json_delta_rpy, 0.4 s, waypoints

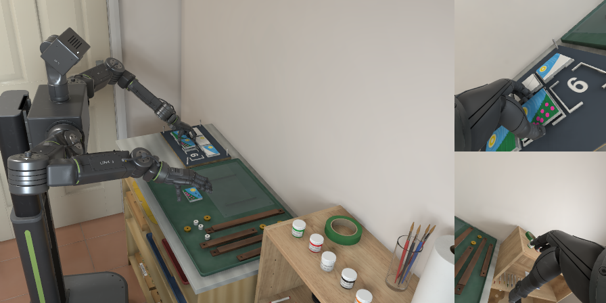R 462 -389 1157, 42 -4 -91, 90 -8 42, 81, tips 13 -10 103, 18 89 104, 3 90 105, -11 90 102, -24 88 86. L 538 393 873, 6 -4 -100, -96 -27 -5, 51, tips 12 -7 104, 20 -71 105, 5 -72 105, -9 -36 47, -18 -35 43. Base. Camera 296 -1507 2000, 19 83 -52, 98 -19 6

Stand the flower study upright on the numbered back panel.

{"right": {"position": {"x": 0.1, "y": 0.1, "z": 0.0}, "thumb": {"thumb_x": 0.0, "thumb_y": 0.1, "thumb_z": 0.0}, "index": {"index_x": 0.0, "index_y": -0.1, "index_z": 0.0}, "middle": {"middle_x": 0.0, "middle_y": -0.1, "middle_z": 0.0}, "ring": {"ring_x": 0.0, "ring_y": -0.1, "ring_z": 0.0}, "little": {"little_x": 0.0, "little_y": -0.1, "little_z": 0.0}}, "left": {"position": {"x": -1.6, "y": 1.6, "z": -3.4}, "rotation": {"roll": 2.7, "pitch": 0.0, "yaw": 0.5}, "grip": 0.45, "thumb": {"thumb_x": 1.0, "thumb_y": -12.4, "thumb_z": -1.0}, "index": {"index_x": -1.1, "index_y": 6.6, "index_z": -0.2}, "middle": {"middle_x": -0.1, "middle_y": 6.7, "middle_z": -1.0}, "ring": {"ring_x": -0.2, "ring_y": -0.2, "ring_z": 0.0}, "little": {"little_x": 0.3, "little_y": 0.0, "little_z": -0.1}}, "base": {"forward": -0.1, "left": -0.1, "turn_left": 0.0}}
